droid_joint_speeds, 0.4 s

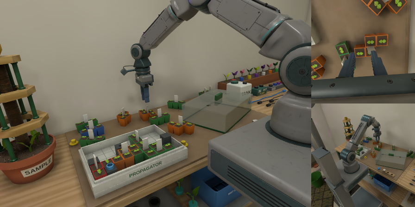R joints -2 53 19 76 -19 54 -57, 666 140 911, 0 -1 -100, 99 -13 0, 32. Torso joints 557. Camera -148 527 1206, 83 -45 -34, -50 -86 -7

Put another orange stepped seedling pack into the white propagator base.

[0.03, 0.11, -0.01, -0.17, 0.00, 0.05, -0.07, 0.71, 0.000]
